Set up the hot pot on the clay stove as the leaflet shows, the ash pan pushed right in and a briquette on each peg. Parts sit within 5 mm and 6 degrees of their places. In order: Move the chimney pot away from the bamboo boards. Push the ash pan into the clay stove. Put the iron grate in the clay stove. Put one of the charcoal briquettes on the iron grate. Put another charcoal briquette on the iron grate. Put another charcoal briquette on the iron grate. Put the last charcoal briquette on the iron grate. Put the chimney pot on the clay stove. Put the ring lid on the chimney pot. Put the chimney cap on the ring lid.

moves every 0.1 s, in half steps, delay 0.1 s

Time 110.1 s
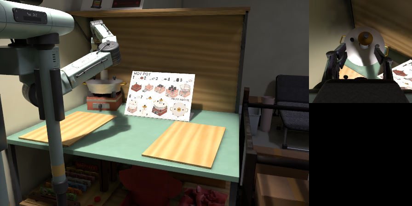C514 R410531664489576564598500518081e449518549

R494498434498500501534
R495500452
R497502475
hold
hold
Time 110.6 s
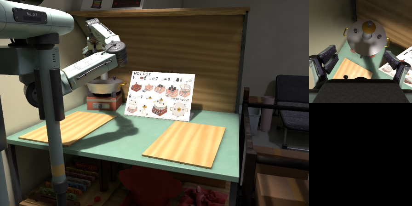C514 R409531651489576564598500518120e458518539

hold
hold
hold
hold
hold
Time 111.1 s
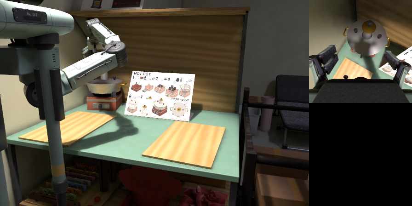C514 R409531651489576563598500518120e458518539

hold
hold
hold
hold
hold
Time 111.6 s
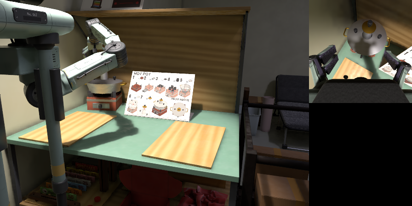C514 R409531651489576563598500518120e458518540

done
